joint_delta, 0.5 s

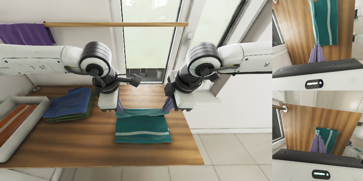R joints 115 41 -109 120 -87 71 -13, 432 -129 112, 23 8 -97, -97 -1 -23, 3. L joints 103 31 -95 116 -92 82 -4, 428 71 113, 22 -7 -97, -97 -2 -22, 3. Torso joints 272. Base. Head 0 42. Camera 153 0 468, 74 0 -67, 0 -100 0

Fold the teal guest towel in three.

R492509455618380468631497 L484502456610399477619497 T502 B500500500 E499500
